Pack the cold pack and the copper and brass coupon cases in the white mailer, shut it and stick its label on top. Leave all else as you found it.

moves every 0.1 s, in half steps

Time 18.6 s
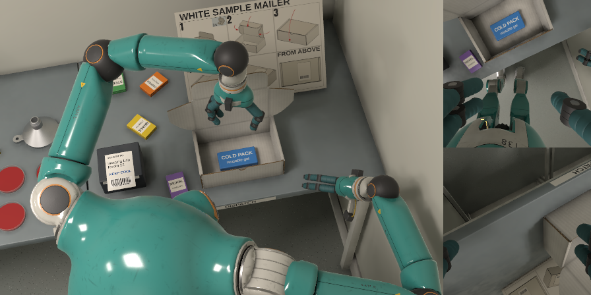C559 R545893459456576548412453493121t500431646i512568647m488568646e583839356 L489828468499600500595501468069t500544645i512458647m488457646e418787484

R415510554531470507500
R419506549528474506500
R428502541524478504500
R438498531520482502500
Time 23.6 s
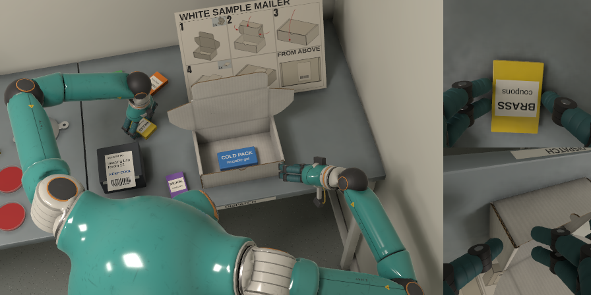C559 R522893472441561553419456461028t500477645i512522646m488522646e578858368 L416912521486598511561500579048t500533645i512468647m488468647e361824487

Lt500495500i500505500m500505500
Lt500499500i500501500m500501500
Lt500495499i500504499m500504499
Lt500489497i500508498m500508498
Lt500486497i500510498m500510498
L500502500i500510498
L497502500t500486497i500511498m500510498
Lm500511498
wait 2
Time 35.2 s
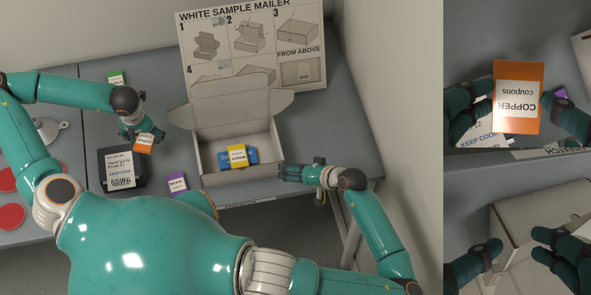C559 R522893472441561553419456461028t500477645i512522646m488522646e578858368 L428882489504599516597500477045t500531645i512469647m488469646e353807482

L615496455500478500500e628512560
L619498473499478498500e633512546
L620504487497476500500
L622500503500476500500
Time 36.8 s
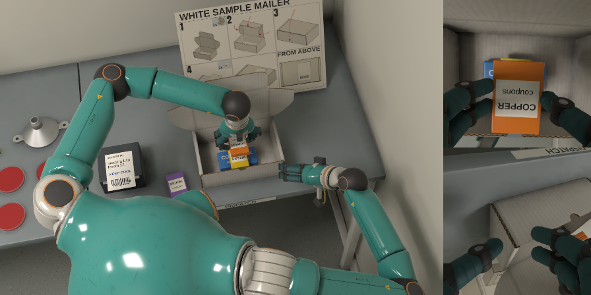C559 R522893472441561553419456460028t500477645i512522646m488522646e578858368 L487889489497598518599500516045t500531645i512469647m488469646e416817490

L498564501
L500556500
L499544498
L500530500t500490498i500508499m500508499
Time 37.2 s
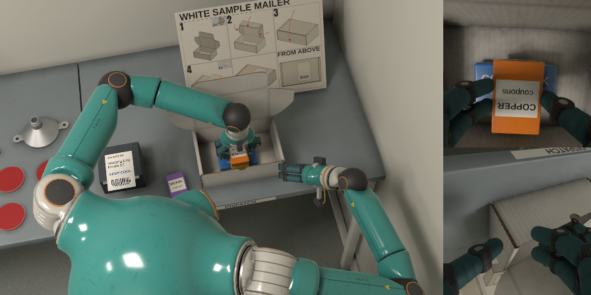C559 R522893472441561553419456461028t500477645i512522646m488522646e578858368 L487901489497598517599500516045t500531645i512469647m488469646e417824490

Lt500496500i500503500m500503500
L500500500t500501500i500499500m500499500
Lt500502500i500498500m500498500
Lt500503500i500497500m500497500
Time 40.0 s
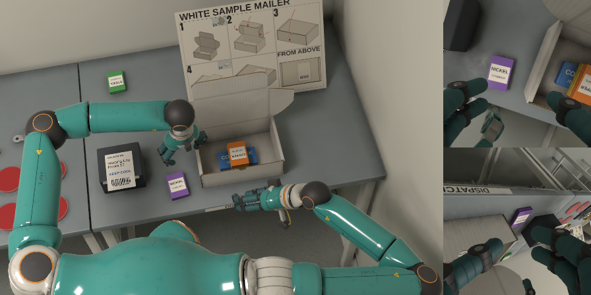C559 R489883445427561530437456436028t500477645i512522646m488522646e584845371 L450874472492598516588500548059t500539646i512462647m488462647e384809453

B469492562
B474494553
B481495541
B487497526
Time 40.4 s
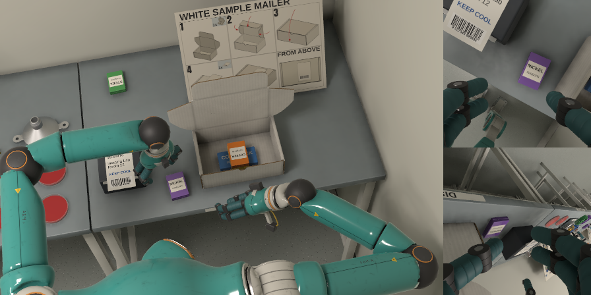C559 R479883440423561519447456427028t500477645i512522646m488522646e584845382 L436874461490598514579500561059t500539646i512462647m488462647e373809430

B494499512
hold
hold
hold
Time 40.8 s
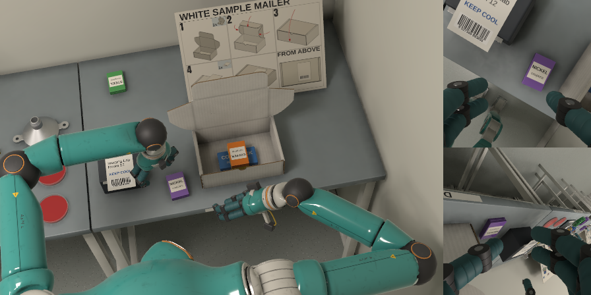C559 R478883440423561518448456427028t500477645i512522646m488522646e583845383 L435874461489598514579500562059t500539646i512462647m488462647e372809427

hold
hold
L502500499
L505502496498500497500
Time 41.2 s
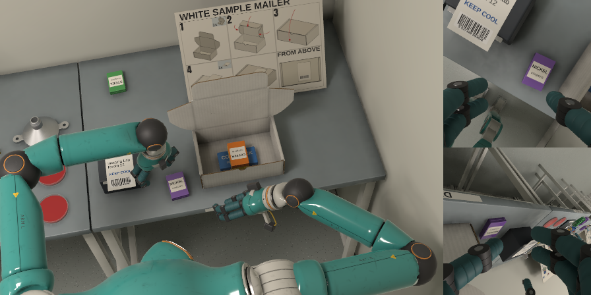C559 R478883440423561518448456427028t500477645i512522646m488522646e583845383 L435874460489598514579500562059t500539646i512462647m488462647e372809427

L517502489493502491500
L531502481486502483500e497502500
L545500473483502475500e497500500
L557494466478504469500e497502500
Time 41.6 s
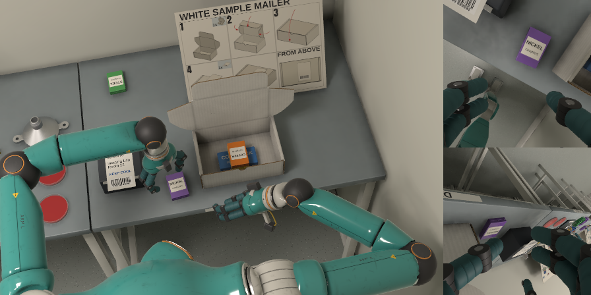C559 R478883440423561518448456427028t500477645i512522646m488522646e583845383 L443874455504600503579495561059t500539646i512462647m488462647e371810427

L569486458475504461500e496506498
L579476455471500454500e494508499
L588460456469498448500e494510499
L593444460467494442500e493512501
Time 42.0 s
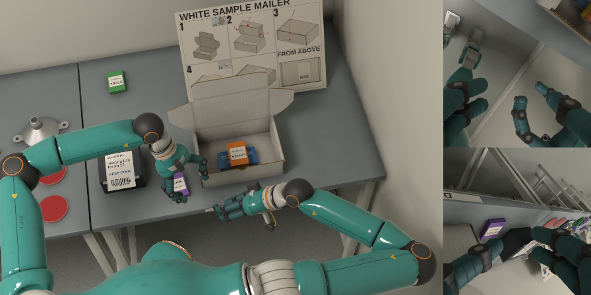C559 R478883440423561518448456427028t500477645i512522646m488522646e583845383 L462867445538591482575481563059t500539646i512462647m488462647e371811427

L594422467466490438500e493510498
L591406480467486435500e492514499
L583390496467482435500e493512498
L571384513465476436500e493516501
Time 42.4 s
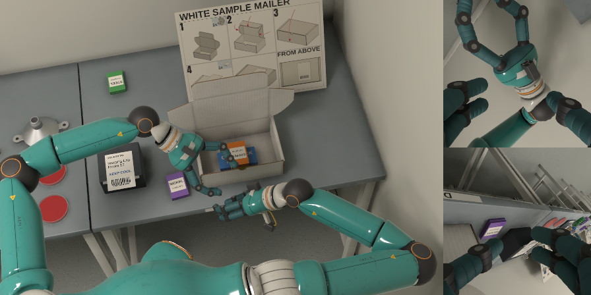C559 R478883440423561518448456427028t500477645i512522646m488522646e583845383 L482845441577556470554468578059t500539646i512462647m488462647e370813427

L559376530466470438500e492514499
L541380549466466440500e492516499
L525384561467464445500e493514498
L510398571467464452500e494516499
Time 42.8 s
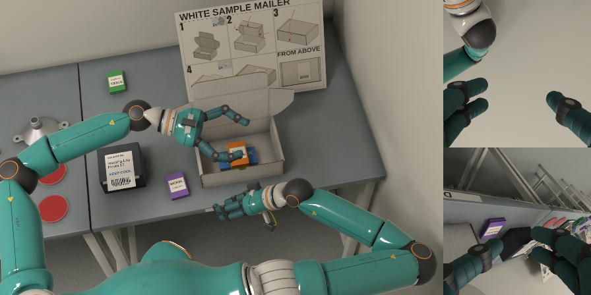C559 R478883440423561518448456427028t500477645i512522646m488522646e583845383 L491818453598513485518475595059t500539646i512462647m488462647e369815426

L498412578467464458500e494516499
L489430580467466465500e494514499
L482442578469468471500e496512498
L479458570473470478500e496510498
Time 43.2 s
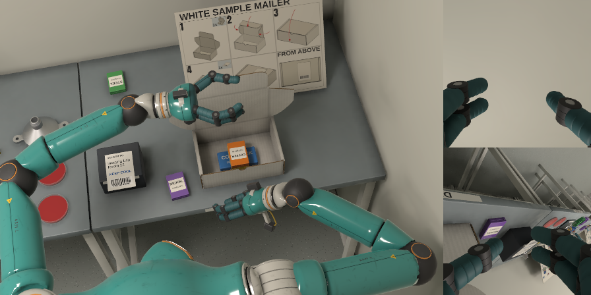C559 R478883440423561518448456427028t500477645i512522646m488522646e583845383 L489803471599489510490497599059t500539646i512462647m488462647e368817426

L479470557476476483500e496508498
L483484546480480485500e497508500
L486490534484486490500e497508500
L490494520491492495500e500506500
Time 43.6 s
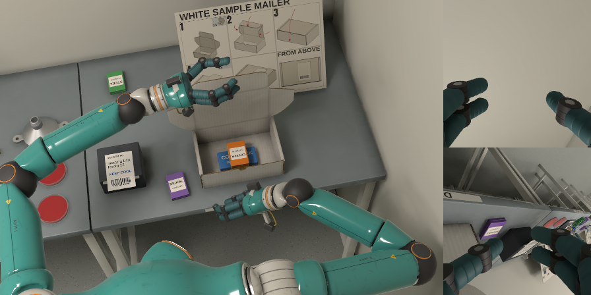C559 R478883440423561518448456427028t500477645i512522646m488522646e583845383 L485799480595482525477512597059t500539646i512462647m488462647e367819426

L495496509
hold
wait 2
L501500502500498500500
L498498507497496500500
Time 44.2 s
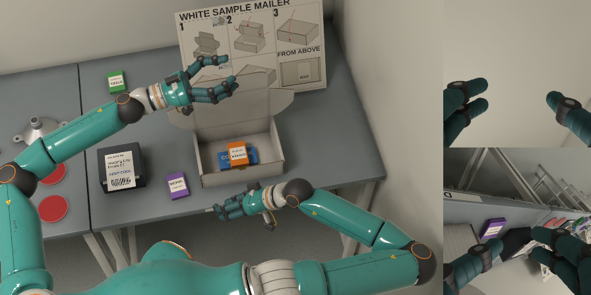C559 R478883440423561518448456427028t500477645i512522646m488522646e583845383 L485799481595482526476513596059t500539646i512462647m488462647e367819426

L490496523491490495500
L479494547484482490500
L466498573475472484500
L449502591465464482500
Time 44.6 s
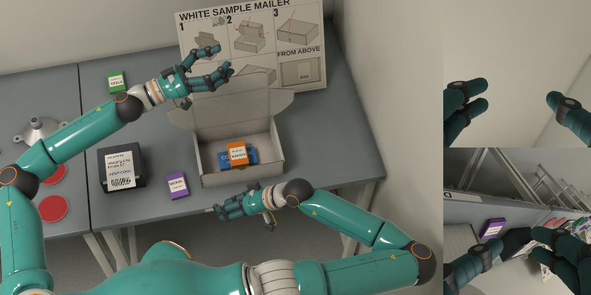C559 R478883440423561518448456427028t500477645i512522646m488522646e583845383 L480798491589479540465526590059t500539646i512462647m488462647e368822426

L431514603458458479500
L416532609450454478500e503540498
L405558605443452476500
L397580596437452478500
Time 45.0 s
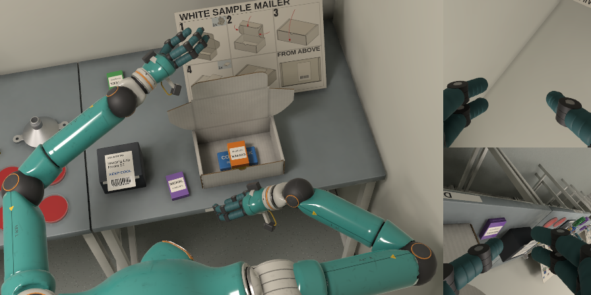C559 R478883440423561518448456427028t500477645i512522646m488522646e583845383 L462805515567489573447561558059t500539646i512462647m488462647e368830426

L397596579434454478500e507544492
L400610558436458479500e508550491
L409620536437464481500e508548491
L422614518442470484500e505538491
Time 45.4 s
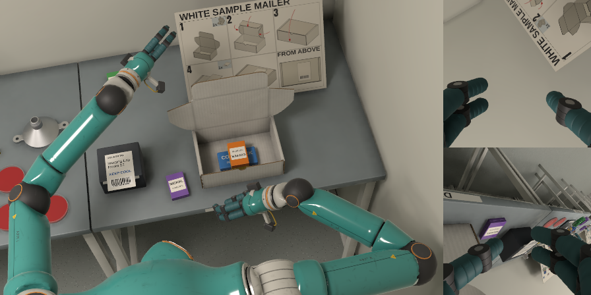C559 R478883440423561518448456427028t500477645i512522646m488522646e583845383 L440830529542521588448585505059t500539646i512462647m488462647e369840424

L438598503449476487500e505530493
L455584495457482491500e505524493
L469560493469488493500e505516496
L483530495485494497500e503506498
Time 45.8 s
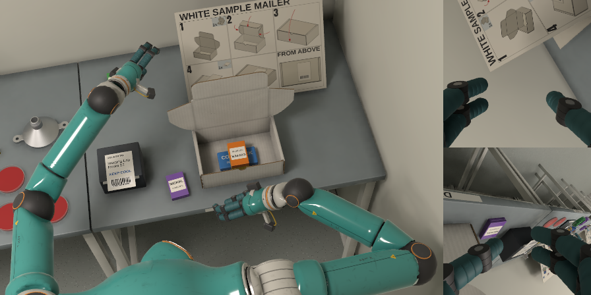C559 R478883440423561518448456427028t500477645i512522646m488522646e583845383 L430848528533546583456585471059t500539646i512462647m488462647e370845422

L495514497e502504499
L499502498497500500500
hold
hold
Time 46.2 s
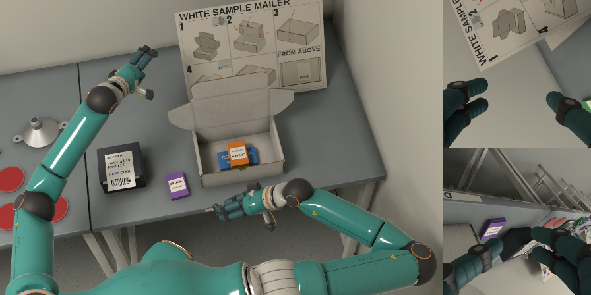C559 R478883440423561518448456427028t500477645i512522646m488522646e583845383 L429850528532548581457584467059t500539646i512462647m488462647e370846422

hold
hold
L501498502
hold
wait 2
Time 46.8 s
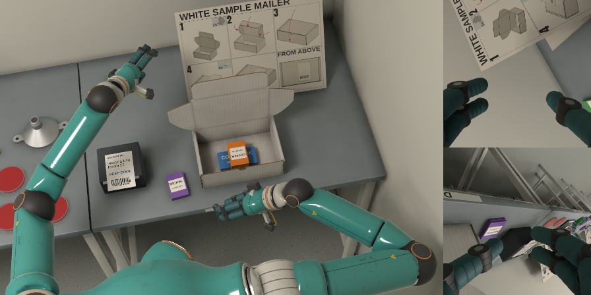C559 R478883440423561518448456427028t500477645i512522646m488522646e583845383 L429850528532548581457584467059t500539646i512462647m488462647e370845422

R526480543510490487500 L506486478482494481500t500491500i500509500m500508500
R551460584521480476500 L513474455464488460500t500488500i500512500m500512500
R563450603523476471500 L518482442456484453500t500488500i500512500m500512500
R563452603522476473500 L520504438453482456500t500498500i500502500m500502500
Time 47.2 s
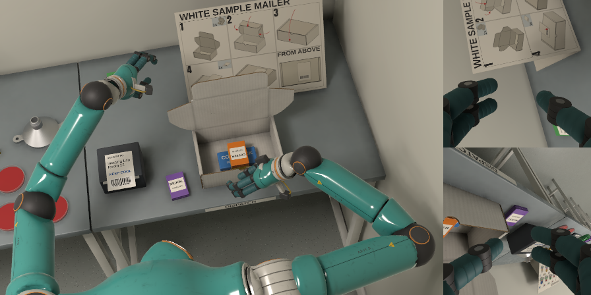C559 R489876457432571517453475415028t500477645i512522646m488522646e582839391 L432847518539558571484580443037t500527646i512473647m488473647e371845422

R562452601522474473500 L520516441451482457500t500494499i500505499m500505499
R561454600521474471500 L520524444451480460500t500498500i500502500m500501500
R559456601519474470500 L522536450449478464500t500493499i500506499m500505499
R560456603518472471500 L521544458447476465500t500498500i500503500m500503500
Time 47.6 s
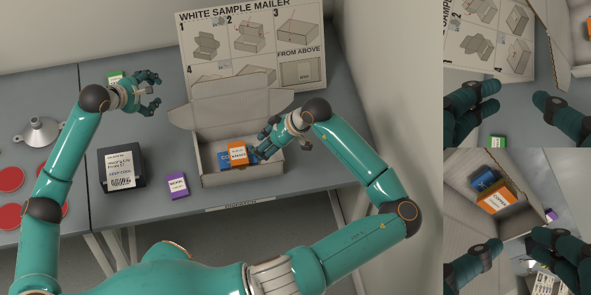C559 R503866479445582516469497405028t500477645i512522646m488522646e577834406 L436853506548570553515553417030t500523645i512477646m488476646e373850421

R560458603516470472500 L522550473447474468500t500497499i500503499
R562460604516470472500 L522554486449476474500t500493498i500506499m500506499
R562464604516470472500 L516536495468486485500t500499500i500501500m500501500
R558470607513470472500 Lt500502501i500499500
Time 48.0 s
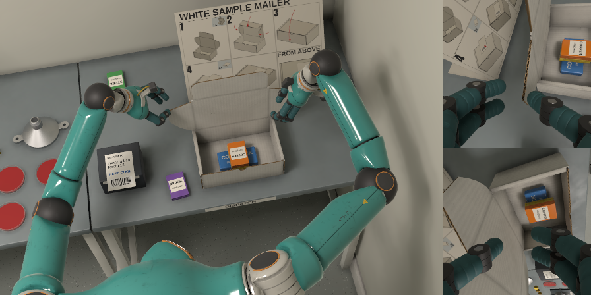C559 R517858501459590514493512401028t500477645i512522646m488522646e565829422 L440862502553575539534523409023t500520644i512480646m488479646e379852421

R548490600512470473500 Li500497501
R536510591510470474500
R523516558506480482500
R509508524
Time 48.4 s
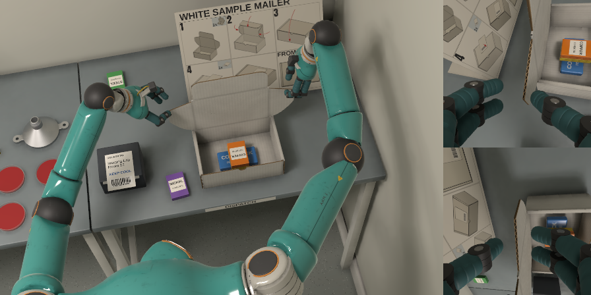C559 R524858517471595512513516402028t500477645i512522646m488522646e548822437 L440862503553575539534523409027t500522645i512478647m488478646e379852421

R504504505
hold
R501502502502500499500
hold
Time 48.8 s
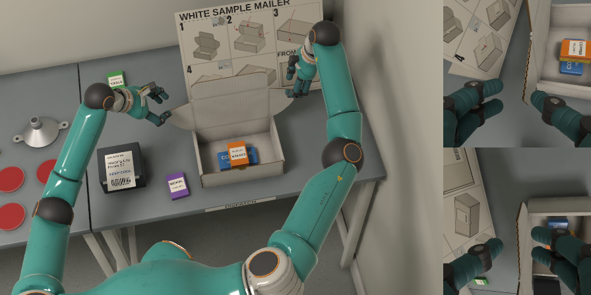C559 R524858517472595513513517402028t500477645i512522646m488522646e548822437 L440862503553575539534524409027t500523645i512478647m488478646e379852421

L498502501
hold
hold
R494518499 L507524502
R492534499 L514548502
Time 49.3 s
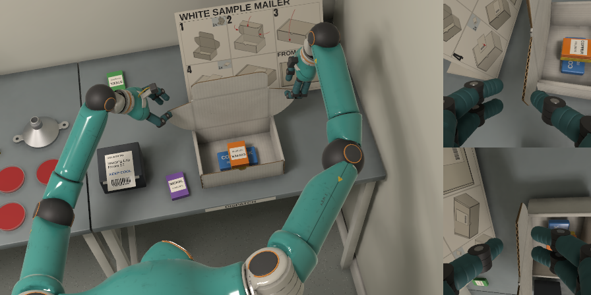C559 R523861517472595513513517402028t500477645i512522646m488522646e548823437 L441866503553575539534523409027t500523645i512478647m488478646e380853421

R490542500 L520558500
R490538500 L520554502
R492538499 L520556502
R492536499t500504500i500497500m500497500 L518552501t500496500i500504500m500503500
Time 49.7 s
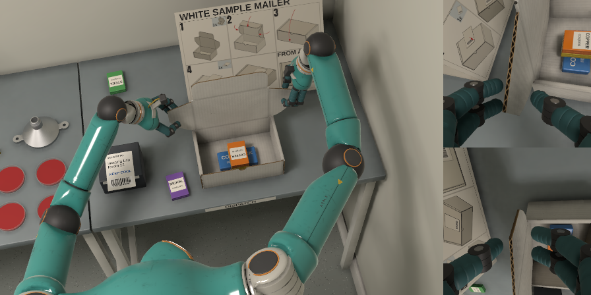C559 R521870517472595513513517402028t500477645i512522646m488522646e549827436 L445878503553575539534523409027t500522645i512478647m488478646e382859418

R494522499i500496500m500496500 L510532500i500505500m500504500
R497508500t500504500i500496500 L503510500t500495500i500505500
Rt500504500i500496500m500496500 Lt500495500i500505500m500504500
Rt500504500i500496500m500496500 Lt500496500i500505500m500504500
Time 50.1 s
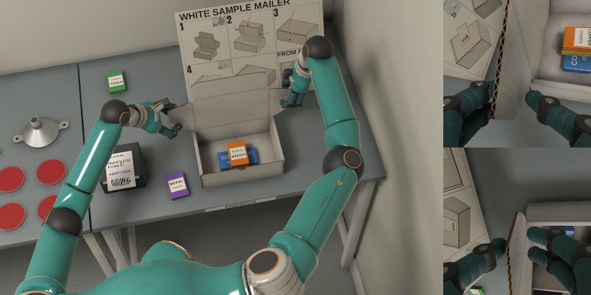C559 R521871517472595513513517402018t500482645i512517646m488518646e549829436 L446880503553575539534524409016t500516645i512484647m488483646e383860418

Rt500504500i500496500 Lt500495500i500505500m500504500
Rt500504500i500496500m500496500 Lt500496500i500505500m500504500
Rt500504500i500496500m500496500 Lt500496500i500505500m500504500
Rt500504500i500496500m500496500 Lt500495500i500506500m500504500
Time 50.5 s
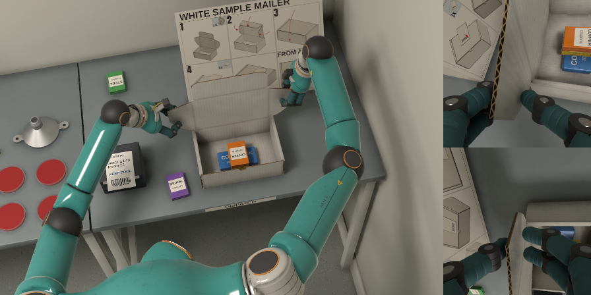C559 R521872517472595513513517402009t500487645i512513646m488513646e549829436 L446880503553575539534524409006t500511645i512490647m488487646e383860418

Rt500504500i500496500m500496500 Li500506499m500504500
Rt500504500i500496500m500496500 Lt500495500i500506499m500504500
Rt500505500i500496500m500496500 Lt500501500i500501500m500504501
Rt500500501i500496500m500496500 Lm500504501
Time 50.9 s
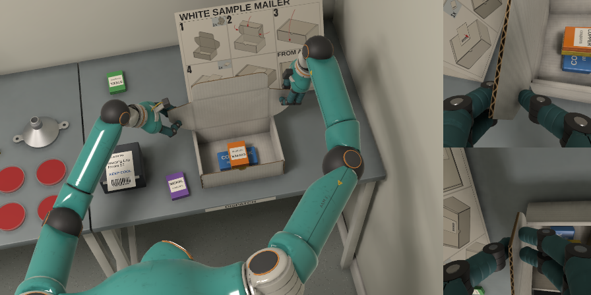C559 R521871517472595513513517402001t500491646i512509647m488509646e549829436 L446880503553575539534524409002t500510646i512492647m488491647e383860418

Rt500499500i500500501m500496500 Lt500498499i500502499m500501500
Rt500504498i500498499m500498499 Lt500493497i500505498m500502498
Rt500509496i500496498m500497498 Lt500489496i500507497m500504497
R500500500499502498500t500512495i500493497m500495497 L502500499499496498500t500488495i500509496m500506496
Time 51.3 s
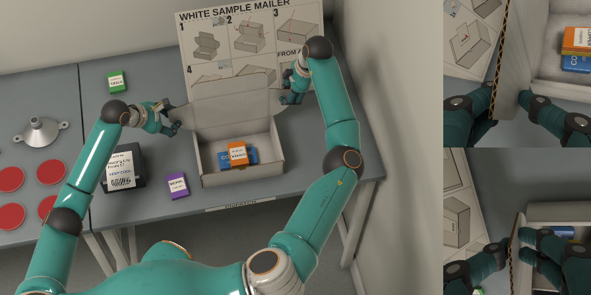C559 R521872517472595513513517402000t500492645i512508647m488508646e549829436 L446880503553575539534523409000t500508645i512492647m488492646e383860418

R500500490494522499500t500510495 L504500489492480496500t500490496m500506497
R500500480492546499500i500493497m500493498 L508500481483464495500m500507497
R499498476489556499500t500509496m500493497 L513498477481458492500
R496498475488556501500 L513498477483456491500m500508497
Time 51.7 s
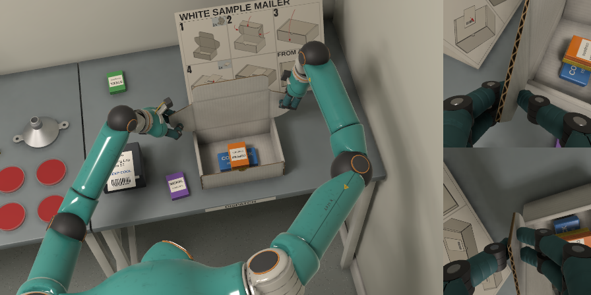C559 R521871513477596515480511403000t500492645i512507646m488509646e553830433 L448880499546578543557512419000t500508645i512493646m488490647e385863416

R491500476488556504500e517512486 L517500479483456488500
R488500479487558505500i500496499m500492497 L521500481485456487500
R484500480488558507500 L525500483486456483500m500510496e527518489
R482500481489556506500 L526502485488456481500
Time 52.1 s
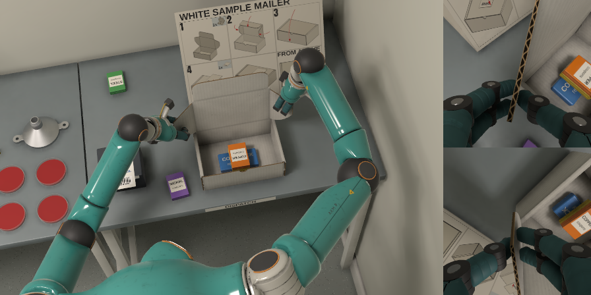C559 R519871508480597517441502419000t500492645i512507646m488508646e557831430 L451880495538579549581496442000t500507645i512494646m488490646e390868413

R481500482491556507500 L527502486490456480500
R478500484492558509500 L528502491492456481500
R477500487493558511500 L531502494494456479500
R477502487493556511500 L529504495497456480500
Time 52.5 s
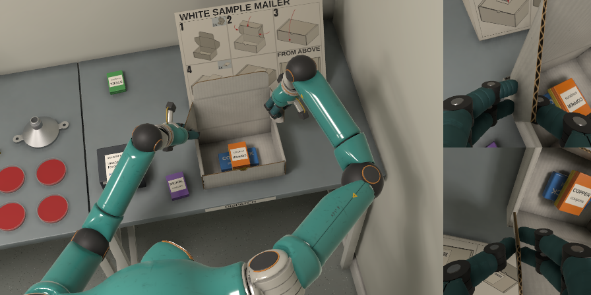C559 R515871505481596520413493451000t500492645i512507647m488507646e559833428 L456880493532576556594481472000t500508645i512494646m488491646e398872409

R477502490493556511500 L529504498500456480500
R475500491496558511500i500494497 L528502501502454480500
R475500494498558507500 L530504502503448488500
R478502494502556503500 L528504503503446495500i500506497m500508497e554490491
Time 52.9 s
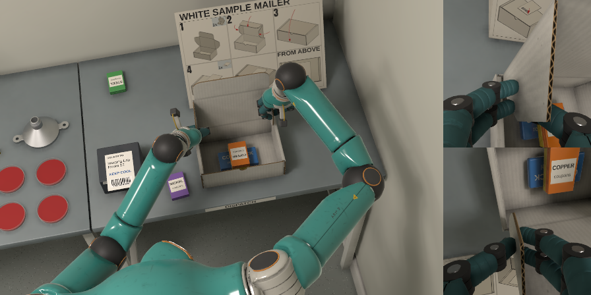C559 R510872503485596525401487492000t500492645i512508647m488507646e559834427 L461880493518573566595470507000t500509646i512494646m488491646e408874405

R487508487515536503500 L520510497516466500500
R499516476528512506500 L510518487529488505500
R507522467538496506500 L502524480537504509500
R510526467539488505500 L500526480541512511500
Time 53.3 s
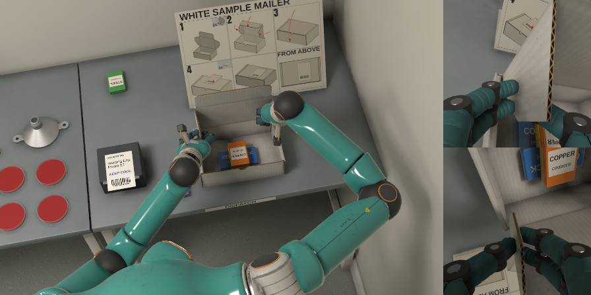C559 R510875498484587547401484497000t500492645i512508647m488508646e568837418 L463883490510557582596472508000t500509646i512494646m488492646e409880398

R511528471538484503500 L496528482540516512500e444550458
R511530476538482500500 L495528484535516513500e442540464
R511530479537482499500 L495528487534518514500e445532469
R512530483534484498500 L494526489531516514500e451524473
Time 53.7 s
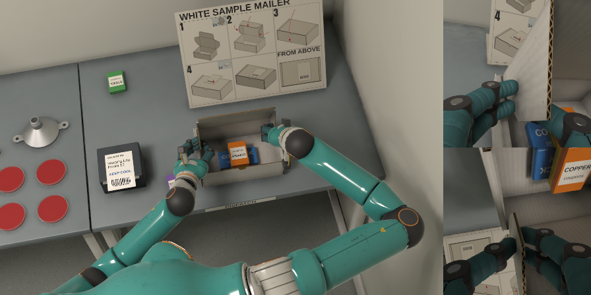C559 R512880493476571567403486480000t500492645i512508647m488508646e578838402 L462888487516535592598482489000t500509646i512494646m488492645e398889390

R510526487527488499500 L495522494527512512500e467518475
R508522491523492500500 L498518497522508508500e488518471
R505514496 L499512498
R502508499504500499500 L499506498504500502500t500489495i500506498m500506498
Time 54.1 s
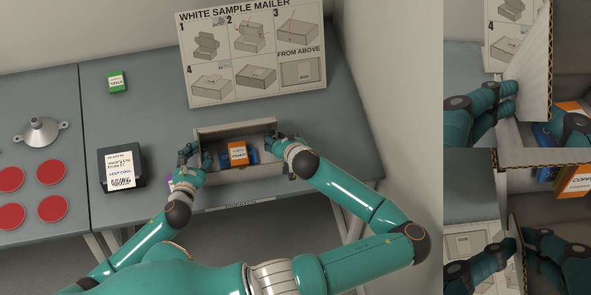C559 R513883491473561574404489474000t500492645i512508647m488508646e581841393 L462891486519524595598488483000t500509646i512494646m488492645e394893385

hold
R501502502
Rt500507497i500495498m500495498 Lt500487493i500508497m500508497
Rt500502499i500498499m500498499 L498502501t500480489i500513495m500513495
